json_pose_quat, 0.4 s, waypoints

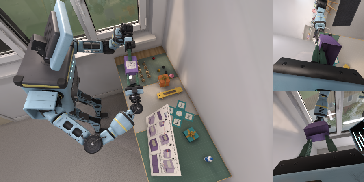R 532 -85 420, -2 93 37, -99 -7 10, 45. L 528 10 470, 1 -93 -36, -12 36 -92, 0. Base. Camera 559 -600 1142, -1 49 -87, 99 -8 -6
{"right": {"position": [0.532, -0.085, 0.420], "rotation": [0.544, -0.378, 0.413, 0.625], "gripper": 0.045}, "left": {"position": [0.528, 0.010, 0.470], "rotation": [0.028, 0.054, -0.824, 0.563], "gripper": 0.000}, "base": [0.000, 0.000, 0.000]}

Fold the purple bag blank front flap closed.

{"right": {"position": [0.531, -0.078, 0.421]}, "left": {"rotation": [0.028, 0.053, -0.824, 0.564]}}
